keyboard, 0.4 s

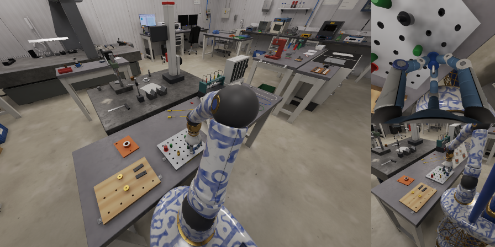R 43 634 449, 1 100 0, 70 -1 -71, 17, tips 0 -16 144, 16 6 145, -13 10 145. Base. Camera 686, 0 68 73, 100 0 0

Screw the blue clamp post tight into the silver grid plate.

> s1 z4 thumb -1 -27 15 index 40 13 28 middle -30 27 28
